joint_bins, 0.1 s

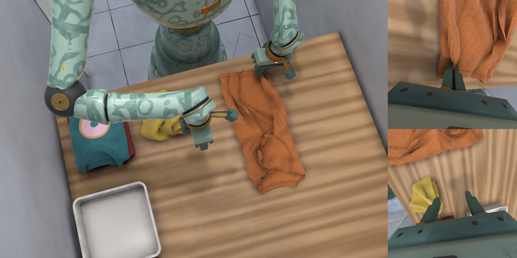R joints 48 42 -69 109 84 -105 20, 403 -190 198, 12 0 -99, 96 -27 11, 60. L joints -1 13 -29 93 52 -94 36, 287 112 21, -2 -26 -97, -31 -92 25, 3. Torso joints 507. Base. Camera 630 -334 1302, -22 12 -97, 52 86 -1

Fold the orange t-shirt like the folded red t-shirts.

128 128 128 128 128 128 129 138 128 128 128 128 128 128 128 31 128 128 128 128
